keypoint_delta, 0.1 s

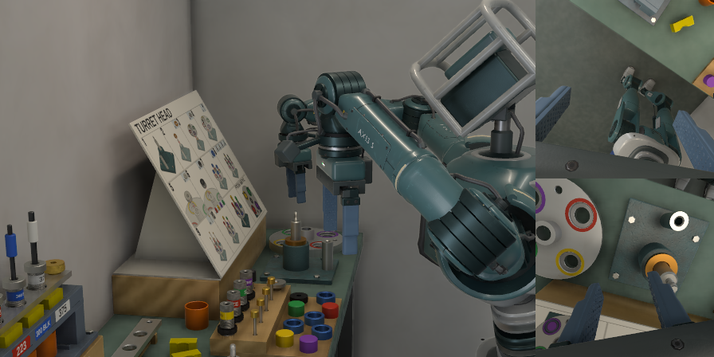R 64 516 2008, 6 100 2, 32 0 -95, 48. L 102 377 1234, 0 100 0, -16 0 99, 110. Base. Camera 1670, 0 23 97, 100 1 0

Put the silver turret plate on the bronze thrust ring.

R512519549495499500495500499 L500500500
